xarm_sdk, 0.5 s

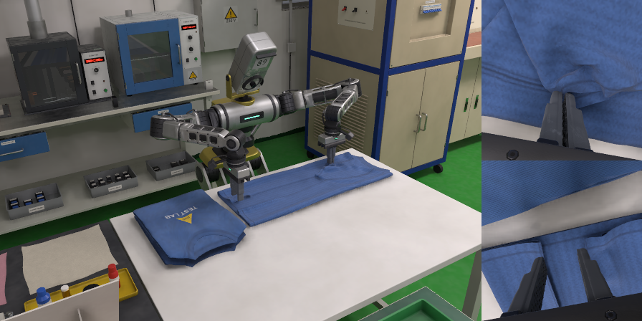R 466 -272 62, 0 0 -100, -100 1 0, 36. L 373 227 28, 0 -1 -100, 3 -100 1, 2. Base. Camera 1686 -907 854, -79 43 -43, 49 87 -3
right.set_servo_cartesian([465.5, -271.9, 61.9, -179.9, 0.0, -90.4])
right.set_gripper_position(280)
left.set_servo_cartesian([373.4, 226.7, 28.0, 179.7, -0.1, 1.8])
left.set_gripper_position(17)
base.move(0.0, 0.0, 0.0)

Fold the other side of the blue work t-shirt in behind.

left.set_servo_cartesian([373.4, 227.2, 28.0, 179.7, -0.1, 1.8])
left.set_gripper_position(311)
base.move(-0.1, 0.0, 0.0)
